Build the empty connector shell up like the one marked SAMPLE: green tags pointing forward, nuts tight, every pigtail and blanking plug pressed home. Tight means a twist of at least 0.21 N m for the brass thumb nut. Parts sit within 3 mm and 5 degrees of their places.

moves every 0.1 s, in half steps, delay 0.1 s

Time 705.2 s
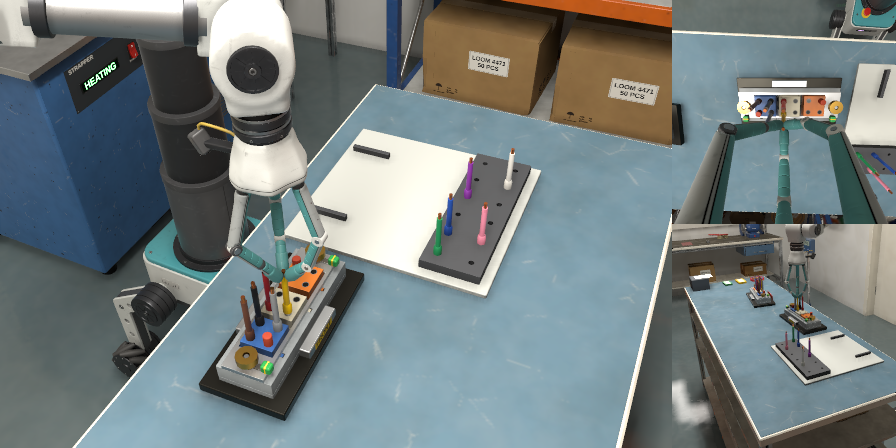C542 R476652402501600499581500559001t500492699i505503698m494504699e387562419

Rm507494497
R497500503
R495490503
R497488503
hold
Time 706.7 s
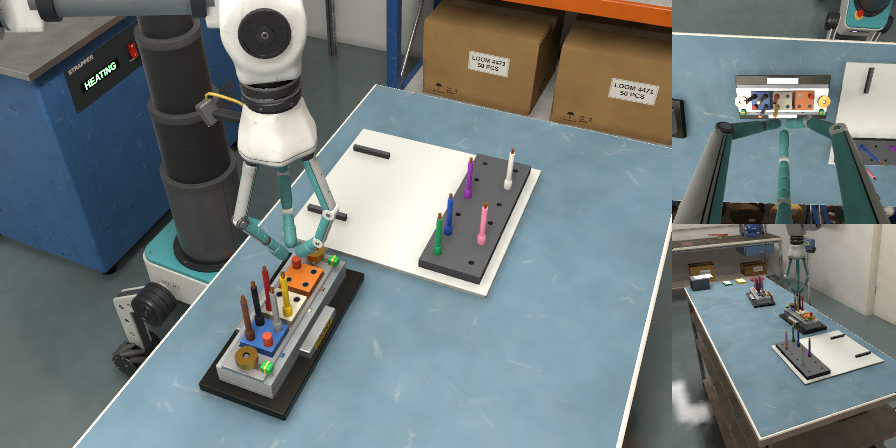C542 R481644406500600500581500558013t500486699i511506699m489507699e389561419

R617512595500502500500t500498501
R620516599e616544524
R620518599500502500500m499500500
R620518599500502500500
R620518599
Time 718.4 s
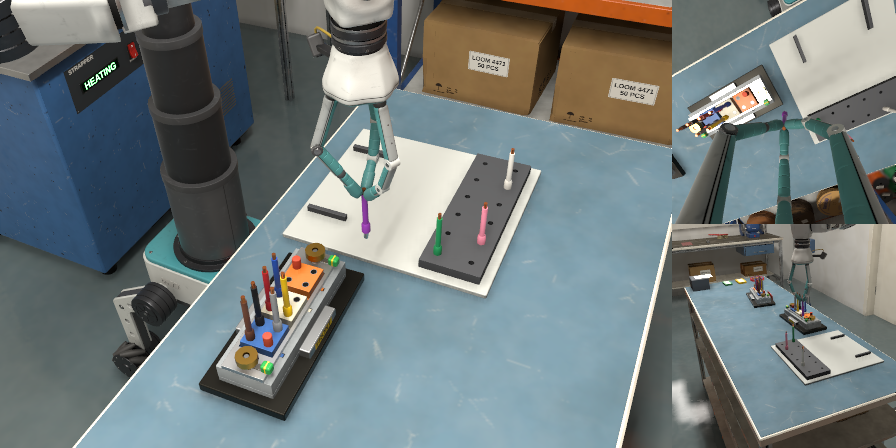C542 R496643424500600500599500513003t500492699i507504699m493504699e404570422

R393498406500506500500
R408506420500506502500
R439522446
R468532472
R487530493
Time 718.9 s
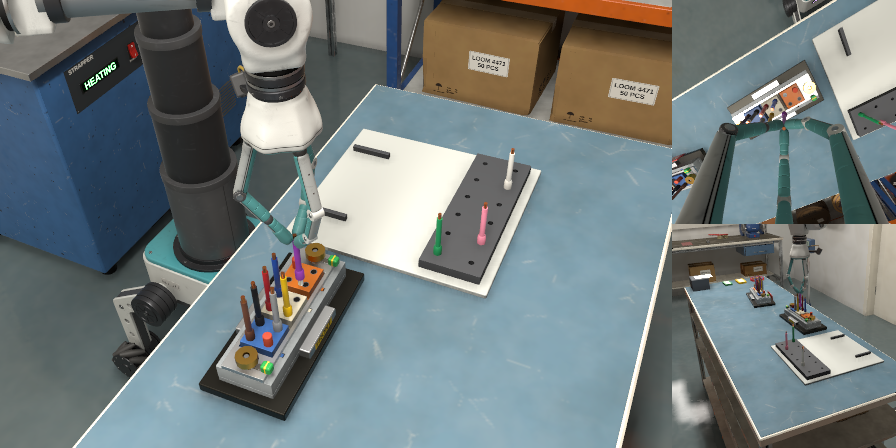C542 R478646408500600500600500510003t500492699i507504699m493504699e388564420

hold
R499504504
hold
hold
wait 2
R498498501
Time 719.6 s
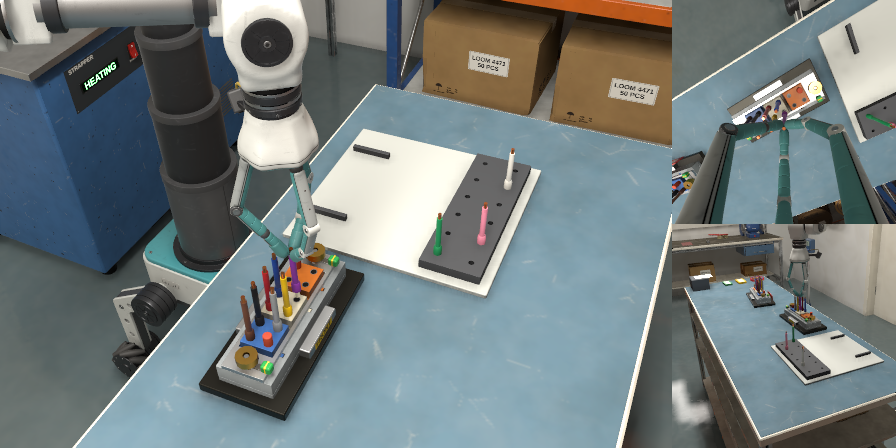C542 R478648407500600500600500510003t500492699i507504699m493504699e388565420

R496500499
R496504499
R498508501
R499512504
R499512504
hold
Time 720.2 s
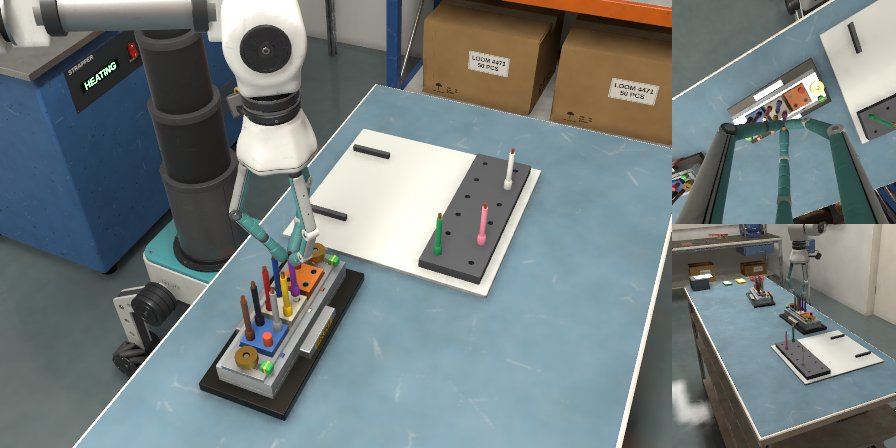C542 R478650407500600500600500510003t500492699i507504699m493504699e388565420

hold
hold
R499510504t500504499i495498499m504496498e498496500
R501518506t500506498i493497498m507495497
R499524506
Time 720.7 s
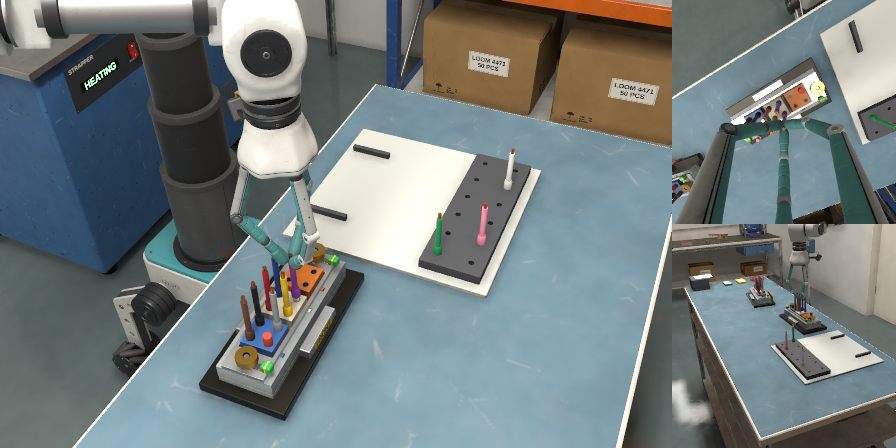C542 R478651407500600500600500510002t500493699i506504699m493504699e388565420

R499526504500500500500i493497497
R497524503i493496497
hold
R497502503
R497488503
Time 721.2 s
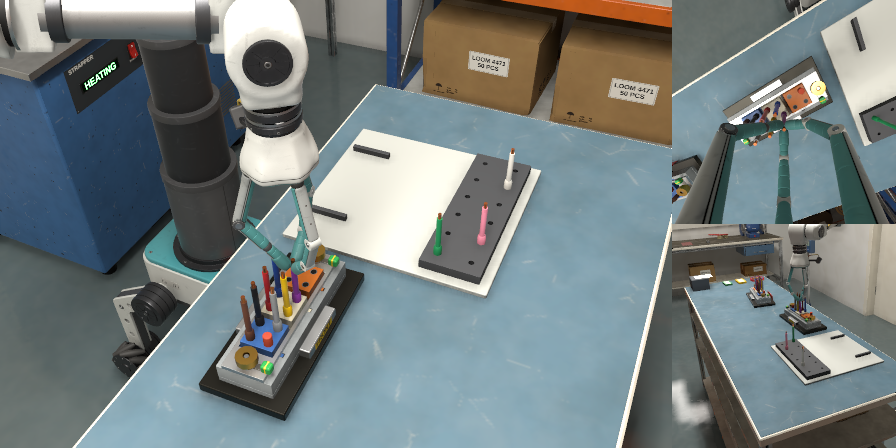C542 R478654407500600500600500510003t500493699i506504698m493504699e388566420

R497486503
hold
Rm508496497
hold
hold
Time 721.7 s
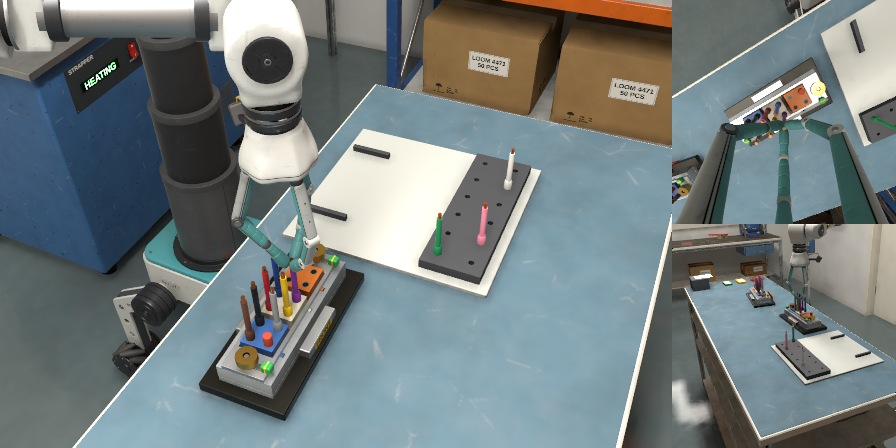C542 R478653407500600500600500510001t500493699i506504699m493504699e388565420

Rt500502499i497498499m504498499
R499486504t500499500i499500500m499500500
R501468504i501500500
R504450507t500499500i501501500m499501500
R527452525t500498500i502501500m498501500
R554466548t500492500i507504500m493504500
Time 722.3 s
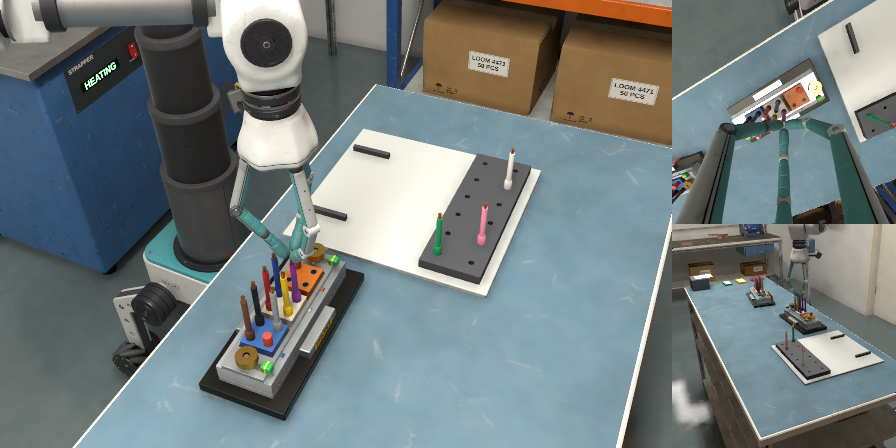C542 R478647408500600500600500509004t500492699i507505699m492505699e388564420

R589482573500500500500m494503500
R610494589t500495500
R620502599500502500500m499501500
R621508602
R621510602e622536538
